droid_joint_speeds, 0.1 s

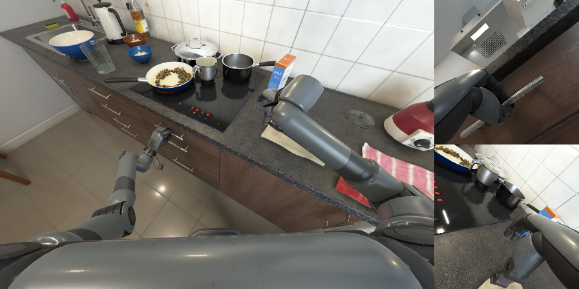R joints 20 52 -26 132 25 -85 53, 548 -197 1000, 13 0 -99, 99 -1 13, 75, tips 17 1 123, 28 92 125, 6 93 124, -17 93 121. L joints 17 11 23 50 125 -65 -122, 646 228 778, 78 -52 -34, -28 18 -94, 0, tips 16 -40 122, 24 -49 123, 6 -47 122, -13 -49 120. Torso joints 657. Base. Head -2 55. Camera 126 -3 1400, 57 -2 -82, -3 -100 0

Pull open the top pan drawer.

[0.00, 0.00, 0.00, 0.01, 0.00, 0.00, 0.00, 0.22, 0.000, 0.000, 0.000, 0.000, 0.000, 0.000, 0.000, 0.000, 0.000, 0.000, 0.000, 0.000, -0.12, 0.00, 0.00, 0.15, 0.01, -0.01, 0.06, 1.00, 0.000, 0.000, 0.000, 0.000, 0.000, 0.000, 0.000, 0.000, 0.000, 0.000, 0.000, 0.000, 0.000, 0.000, 0.000, 0.00, 0.00, 0.00]
